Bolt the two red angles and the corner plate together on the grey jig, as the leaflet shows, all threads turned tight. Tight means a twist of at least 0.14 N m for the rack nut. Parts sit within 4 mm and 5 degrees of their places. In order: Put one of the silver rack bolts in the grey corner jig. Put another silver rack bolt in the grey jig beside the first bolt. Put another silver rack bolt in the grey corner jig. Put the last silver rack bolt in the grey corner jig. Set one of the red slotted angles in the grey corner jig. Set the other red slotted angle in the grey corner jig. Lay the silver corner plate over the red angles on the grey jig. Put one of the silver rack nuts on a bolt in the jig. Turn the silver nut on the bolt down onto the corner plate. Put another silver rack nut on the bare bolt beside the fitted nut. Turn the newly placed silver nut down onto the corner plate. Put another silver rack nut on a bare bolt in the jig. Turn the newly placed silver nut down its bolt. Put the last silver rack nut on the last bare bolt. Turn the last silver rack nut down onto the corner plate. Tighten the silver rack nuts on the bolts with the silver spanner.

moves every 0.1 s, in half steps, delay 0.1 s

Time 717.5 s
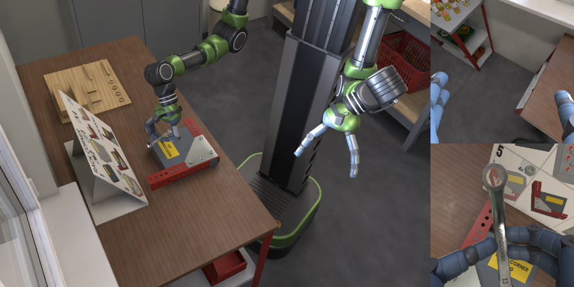C548 R465755481469591473412483544007t500487628i512511630m488511630e525707567 L582698413473577442416511553126t500575645i512426647m488426647e624709501

R487450511508452523500
R478460516508454525500
R469470521508454525500
R459484528511454526500
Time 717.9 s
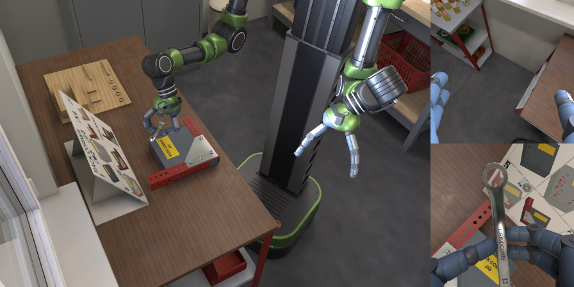C548 R464749482466589469407473523007t500487628i512511630m488511630e524706566 L582698413473577442416511553126t500575645i512426647m488426647e624709501

R452492533511454526500
R446498539509456527500i500490496m500490494
R444500540509458527500
R449502536508466523500
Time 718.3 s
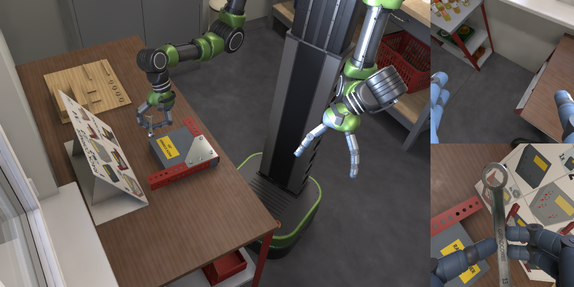C548 R457746485463585464409459499007t500487628i512511630m488511630e522706566 L582698413473577442416511553126t500575645i512426647m488426647e624709501

R457504529506474517500
R473504520504484511500
hold
hold
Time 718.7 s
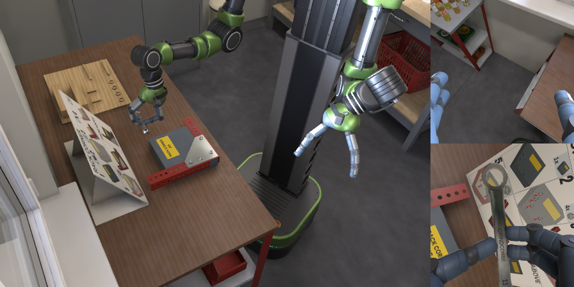C548 R449747491460582460416449480007t500487628i512511630m488511630e520706566 L581698413473577442416511553126t500575645i512426647m488426647e624709501

hold
hold
hold
B499498500
B498494500
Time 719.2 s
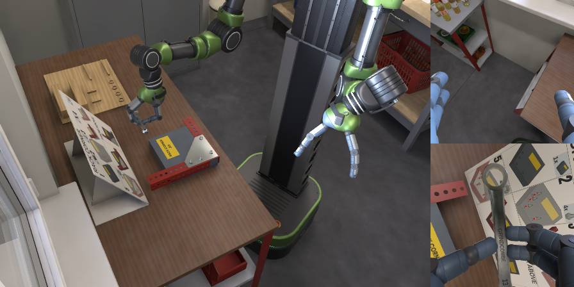C548 R448747491459582459417448479007t500487628i512511630m488511630e520706567 L582698413473577442416511553126t500575645i512426647m488426647e624709501

B495487500
B492479500
B489472500
B486465501
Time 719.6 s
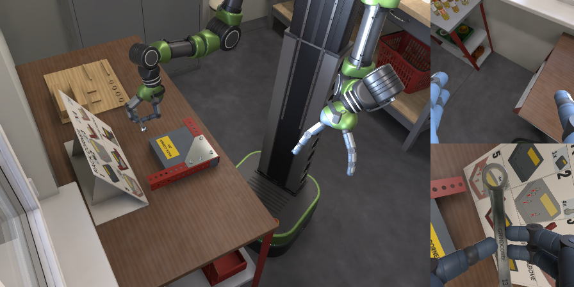C548 R447747493459582460417448479007t500487628i512511630m488511630e518706571 L580698415473577442416510553126t500575645i512426647m488426647e622709505

B483459501
B481453500
Ri500490494 B480448500
B478443500
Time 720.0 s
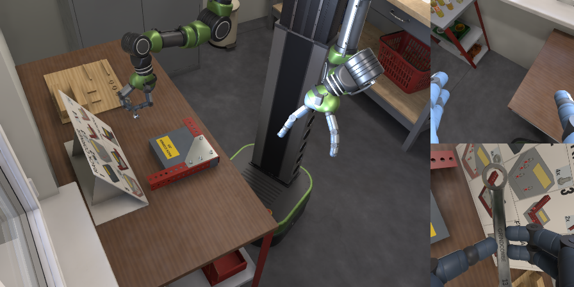C548 R439747508459582459417448479007t500487628i512511630m488511630e510706586 L572698430473577442416511553126t500575645i512426647m488426647e614709521

B476439501
B474436501
B473433501
B472430500
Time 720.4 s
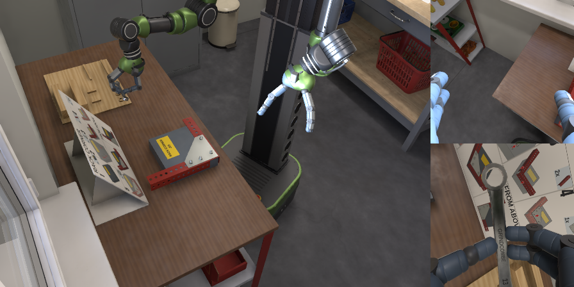C548 R425747532459582459417448478007t500487628i512511630m488511630e497706609 L558698455473577442416511553126t500575645i512426647m488426647e601709543

B472429500
B472428501
B472429501
B472429501
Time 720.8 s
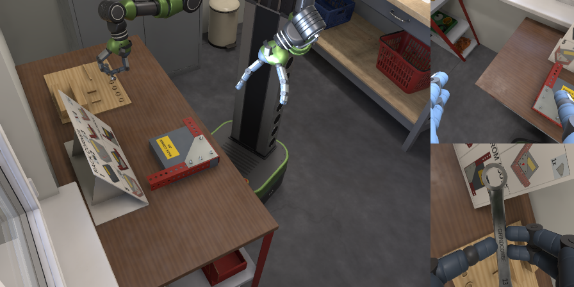C548 R410747560460582459417448478007t500487628i512511630m488511630e482706636 L543697483473577441416511552126t500575645i512426647m488426647e586709571

B473431500
B474434500
B475437500
B476441501
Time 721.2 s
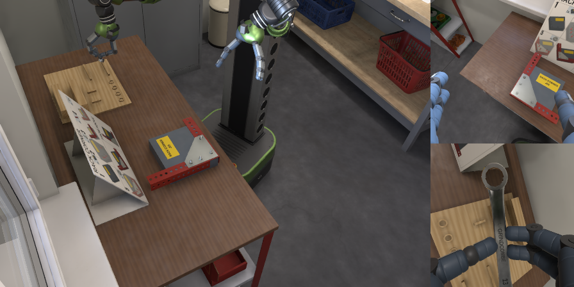C548 R395747586460582459417448478007t500487628i512511630m488511630e466706662 L528697509473577441416511552126t500575645i512426647m488426647e571709597

B478445501
B480451500
B483456500
B485462500
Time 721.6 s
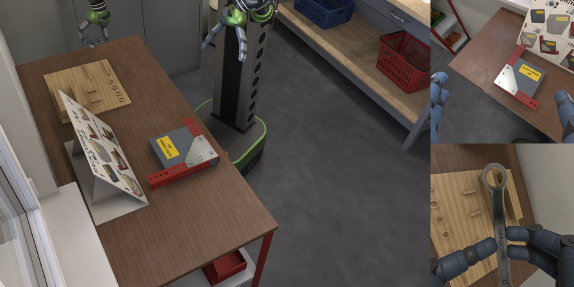C548 R383747608460582459417448478007t500487628i512511630m488511630e454706683 L516697531474576441415511552126t500575645i512426647m488426647e559709618

B488468501
B490475500
B493483500
B496490500
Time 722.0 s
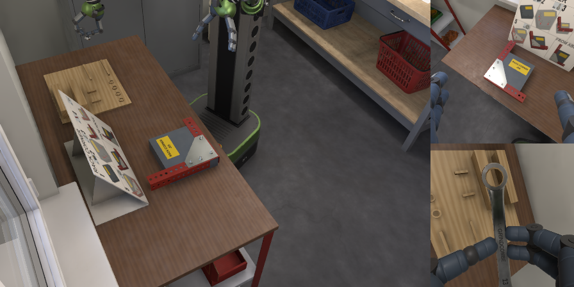C548 R375747620460582459417448478007t500487628i512511630m488511630e447706696 L509697544474577441415511552126t500575645i512426647m488426647e552709631

hold
hold
hold
hold
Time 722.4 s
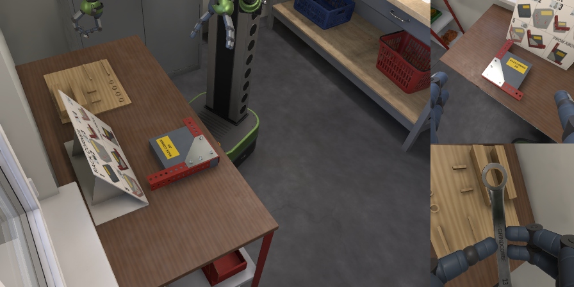C548 R374747622460582459417448478007t500487628i512511630m488511630e446706698 L508697546474577441415511552126t500575645i512426647m488426647e550709633

hold
hold
R499500504 L499498504
R501508502e497508499 L501508502e499508498
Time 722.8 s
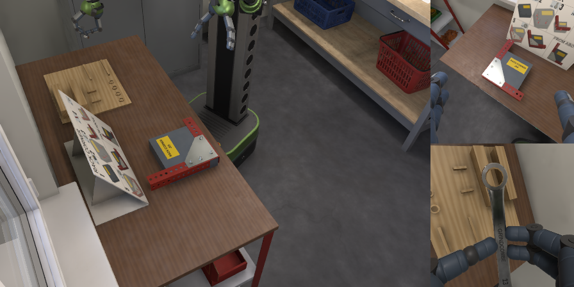C548 R374747622460582459417448478007t500487628i512511630m488511630e446706698 L508698545474577441415511552126t500575645i512426647m488426647e550709634

R502520499e497520499 L502520499e499520498
R502534499e497536499 L502536499e499538498
R503548501e499548498 L503550501e500550500
R501562502e500556500 L501564504e502558506
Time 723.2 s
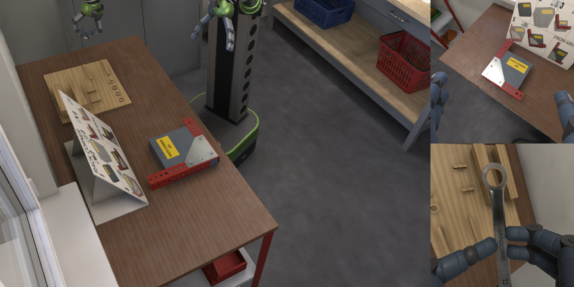C548 R374749622460582459417448478007t500487628i512511630m488511630e446708698 L508700545474577441415511552126t500575645i512426647m488426647e550711634

R501566504e500560500 L501568504e500560506
R501568504e500560500 L501568504e502560506
R501560502e499560498 L501560502e500560500
R501558502e497560499 L503558501e499560498
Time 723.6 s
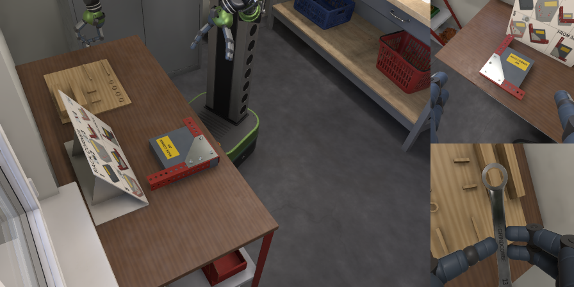C548 R374759622460582459417448478007t500487628i512511630m488511630e446717698 L508710545474577441415511552126t500575645i512426647m488426647e551720635

R503558501e497560499 L503558501e499560496
R503558501e497560499 L503558501e499560498
R503560501e499560498 L501560502e499560498
R501558502e497560499 L501558502e499560498
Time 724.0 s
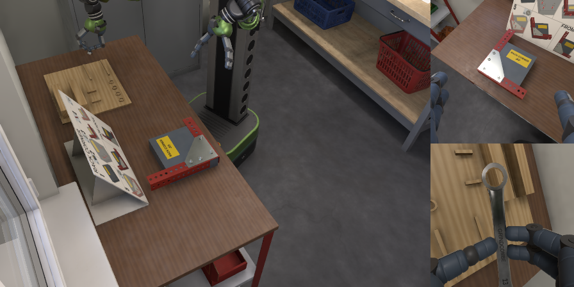C548 R374768622460582459417448478007t500487628i512511630m488511630e446726698 L508719545474577441415511552126t500575645i512426647m488426647e551729635

R501558502e497560499 L501558502e499560498
R501558502e497560499 L501558502e499560498
R501558502e497560499 L501558502e499560498
R501558502e497560499 L501558502e499560498
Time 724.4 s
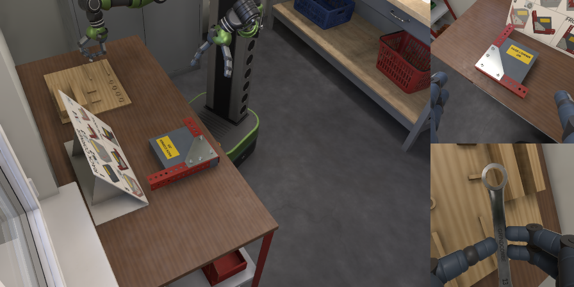C548 R374778622460582459417448478007t500487628i512511630m488511630e446735698 L508728545474577441415511552126t500575645i512426647m488426647e551738635

R501556502e497560499 L501558504e499560498
R501554502e497560499 L503554503e499560496
R501544502e497560497 L503546503e499558490
R503532501e497546497 L503534501e499546490
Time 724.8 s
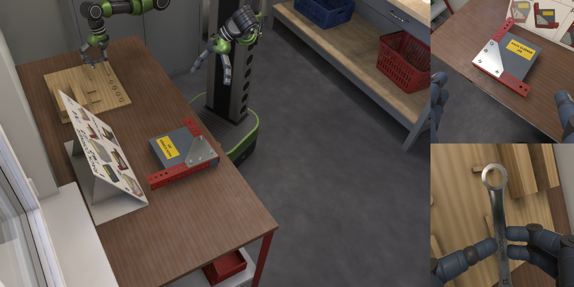C548 R374787622460582459417448478007t500487628i512511630m488511630e446744698 L508737545474577441415511552126t500575645i512426647m488426647e551747635

hold
hold
R501502502
hold
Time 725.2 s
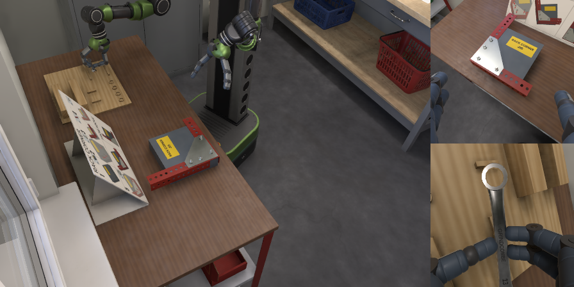C548 R374790622460582459417448478007t500487628i512511630m488511630e446750698 L508741545474577441415511552126t500575645i512426647m488426647e550753633

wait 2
R499498503499496504500
R496496506499490509500
R489494512503480516500
R482494516507472521500
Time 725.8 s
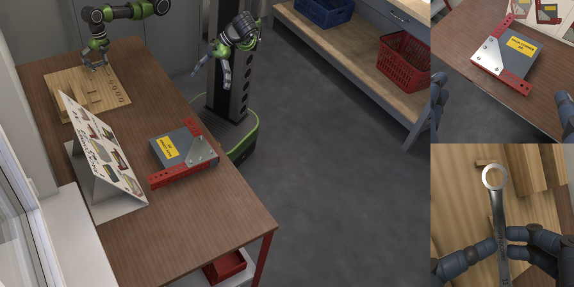C548 R374791622459581458418447477007t500487628i512511630m488511630e446750698 L508742545474577441415511552126t500575645i512426647m488426647e550753633

R477496518513464525500
R475498519517460526500
R476500516521458527500
R478498516523458524500
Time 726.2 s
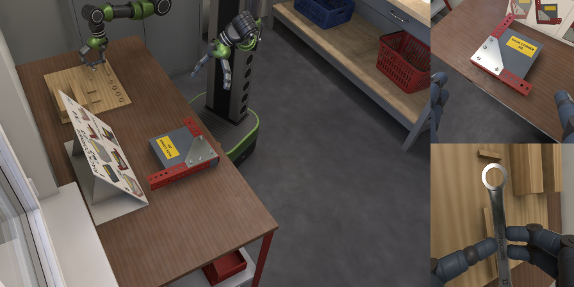C548 R371790624457578455428440464007t500487628i512511630m488511630e446750699 L508742545474577441415511552126t500575645i512426647m488426647e550753633

R480498515525458523500 L501498502
R480498515526458521500
R482498514528458520500
R482498514529458518500i500489493
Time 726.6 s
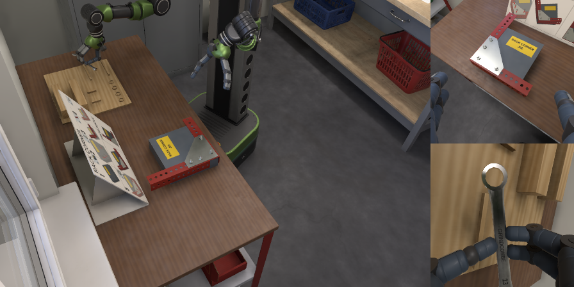C548 R367790626457578455449438441007t500487628i512511630m488511630e446750698 L508742545474577441415511552126t500575645i512426647m488426647e550753633

R483498512532458513500
R483498512533458510500
R483498512534458508500
R481496513532458506500
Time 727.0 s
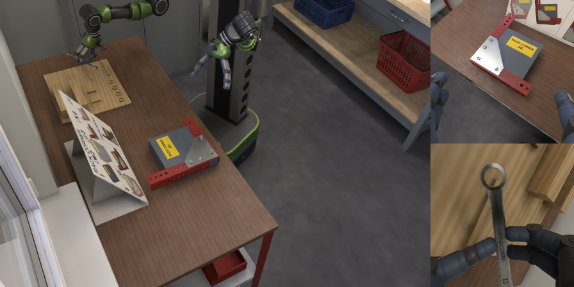C548 R365790628460581457467444424007t500487628i512511630m488511630e444749696 L508741545474577441415511552126t500575645i512426647m488426647e550753633

R481498513533456504500
R481498513532456502500
R482502510533456498500
R484506509532458494500
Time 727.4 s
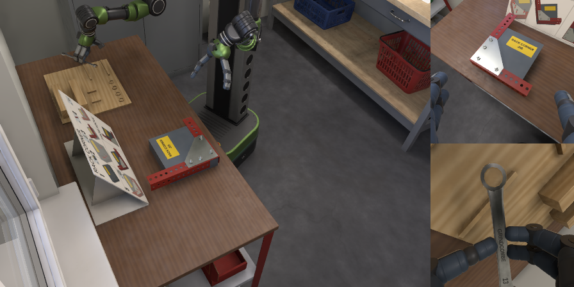C548 R362790630467587463487457411007t500487628i512511630m488511630e440747692 L508741545474577441415511552126t500575645i512426647m488426647e550753633

R485508507532458489500
R487510506531460486500
R489512506532462481500
R491512503530464477500
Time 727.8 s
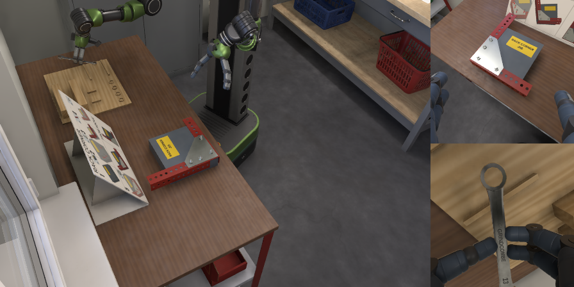C548 R359792631479594473509475404007t500487628i512511630m488511630e436744688 L508741545474577441415511552126t500575645i512426647m488426647e550753633

R492512503531466473500
R494514502530466471500
R494518502527464472500
R496520501522462476500
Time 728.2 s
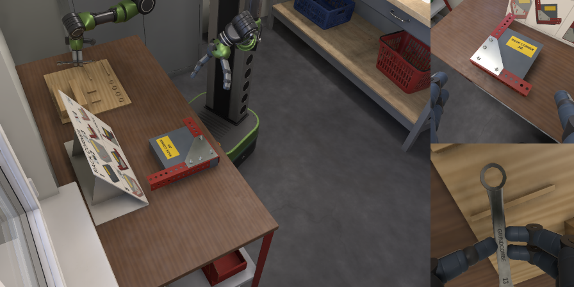C548 R358794632495599487525488404007t500487628i512511630m488511630e429738681 L508741545474577441415511552126t500575645i512426647m488426647e550753633

R497520503515466482500
R499518503509472489500
hold
hold
